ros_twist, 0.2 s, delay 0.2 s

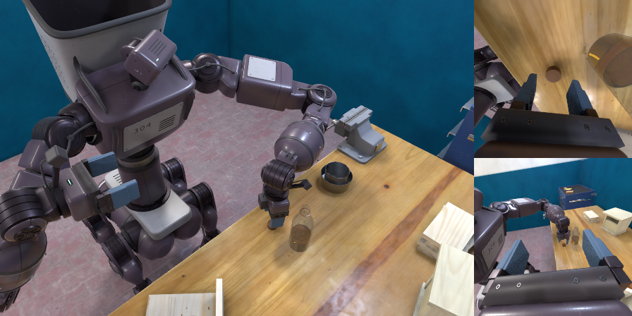R 510 -224 419, 9 99 -8, 99 -8 6, 94. L 590 151 55, -1 1 -100, 87 -49 -1, 54. Camera 1006 -371 895, -55 49 -68, 67 74 0

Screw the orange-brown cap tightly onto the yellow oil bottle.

right_twist: {linear: {x: 0.000, y: 0.000, z: 0.000}, angular: {x: 0.00, y: 0.00, z: 0.00}}
right_gripper: {position: 0.094}
left_twist: {linear: {x: 0.000, y: -0.001, z: -0.056}, angular: {x: 0.00, y: 0.00, z: 0.00}}
left_gripper: {position: 0.054}
